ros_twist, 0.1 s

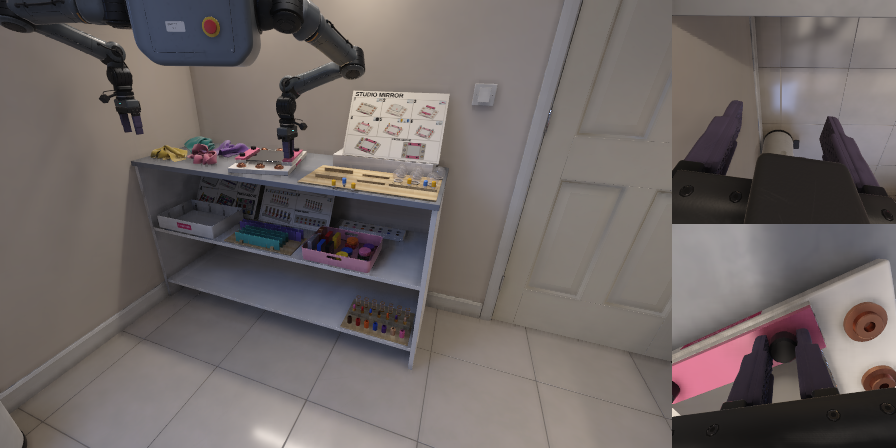R 332 -193 885, 0 0 -100, -92 39 0, 25. L 301 450 991, 0 0 -100, -53 -85 0, 76. Base. Camera -1108 -375 1239, 90 -2 -44, -2 -100 1

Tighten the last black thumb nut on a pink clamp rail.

right_twist: {linear: {x: 0.000, y: -0.003, z: 0.000}, angular: {x: -0.02, y: 0.03, z: -1.96}}
right_gripper: {position: 0.000}
left_twist: {linear: {x: 0.000, y: 0.000, z: 0.000}, angular: {x: 0.00, y: 0.00, z: 0.00}}
left_gripper: {position: 0.076}
cmd_vel: {linear: {x: 0.000, y: 0.000}, angular: {z: 0.00}}
